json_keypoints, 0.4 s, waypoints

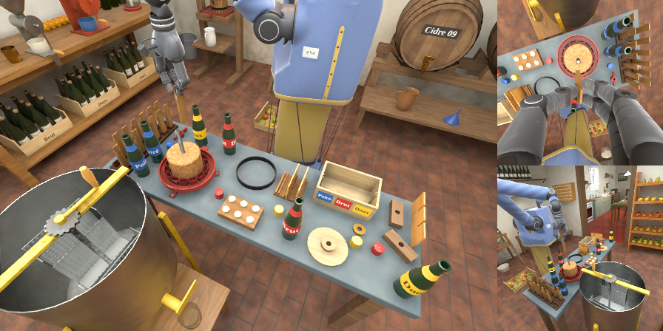R 566 -483 408, -1 -3 -100, -59 -81 3, 3, tips 0 -14 176, 15 11 178, -15 12 178. Base. Camera 1216 -144 824, -65 -10 -75, -17 99 1
{"arm": {"points": [566.9, -479.6, 527.6, 572.6, -473.2, 407.3, 558.9, -491.9, 407.9], "thumb": [0.0, -14.2, 176.2], "index": [15.2, 11.4, 177.8], "middle": [-15.2, 11.7, 178.2]}, "base": [0.0, 0.0, 0.000]}

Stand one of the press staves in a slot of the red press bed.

{"arm": {"points": [559.0, -404.3, 448.2, 558.9, -395.1, 328.2, 559.0, -415.1, 328.3], "thumb": [0.0, -6.3, 172.9], "index": [15.2, 5.9, 176.1], "middle": [-15.2, 5.8, 176.2]}}
